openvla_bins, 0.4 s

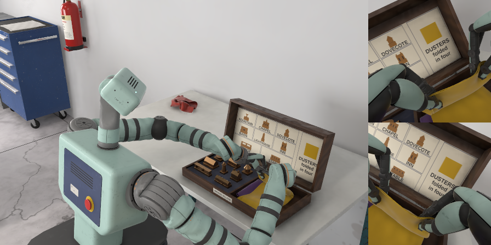R 360 225 1495, -6 63 77, 73 -50 46, 0, tips 12 33 105, 19 42 106, 5 43 106. L 301 198 1557, 42 87 25, -73 49 -47, 0, tips 14 -31 106, 17 -42 105, 7 -43 107. Base. Camera 953, -3 -90 -43

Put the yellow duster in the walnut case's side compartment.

111 143 119 135 131 121 0 128 128 128 128 128 128 128 128 128 111 144 119 136 131 120 0 128 128 128 128 128 128 128 128 128 128 128 128
